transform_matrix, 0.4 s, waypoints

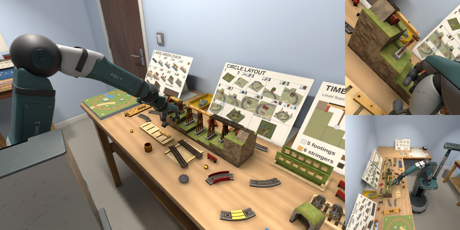R 187 -521 72, 0 -1 -100, 21 -98 1, 19, tips 17 23 107, 17 70 108, 7 44 74. Base. Camera -461 -151 562, 74 -44 -51, -54 -84 -7
matrix: 0.979 0.205 0.005 0.187 0.205 -0.979 -0.006 -0.521 0.003 0.007 -1.000 0.072; gripper: 0.019; thumb: 0.017 0.023 0.107; index: 0.017 0.070 0.108; middle: 0.007 0.044 0.074
base: 0.000 0.000 0.000

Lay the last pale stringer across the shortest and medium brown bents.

matrix: 0.975 0.220 0.020 0.201 0.220 -0.975 0.008 -0.494 0.021 -0.003 -1.000 0.025; gripper: 0.018; middle: 0.007 0.043 0.073
base: -0.001 0.000 0.000
